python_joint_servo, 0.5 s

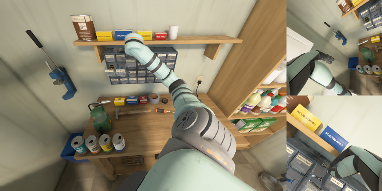R joints 39 63 0 111 47 -114 95, 514 -487 497, 54 -35 -76, 48 -62 63, 0, tips 13 31 104, 13 50 105, 6 37 57. L joints 144 47 -73 101 -110 121 -134, 281 -9 626, 0 0 -100, -100 0 0, 81, tips 13 10 103, 18 -89 104, 3 -89 105. Torso joints 430. Camera 49 -66 672, 50 -58 -65, -76 -65 0
right.servo_j([0.684, 1.093, -0.002, 1.935, 0.818, -1.991, 1.657])
right.gripper.move(0.000)
right.move_thumb(0.013, 0.031, 0.104)
right.move_index(0.013, 0.050, 0.105)
right.move_middle(0.006, 0.037, 0.057)
left.servo_j([2.507, 0.829, -1.276, 1.755, -1.912, 2.112, -2.345])
left.gripper.move(0.081)
left.move_thumb(0.013, 0.010, 0.103)
left.move_index(0.018, -0.089, 0.104)
left.move_middle(0.003, -0.089, 0.105)
torso.move(0.430)

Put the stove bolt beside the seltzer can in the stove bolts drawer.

right.servo_j([0.767, 1.009, 0.015, 1.762, 1.015, -2.181, 1.664])
right.move_thumb(0.014, 0.035, 0.103)
right.move_index(0.013, 0.047, 0.104)
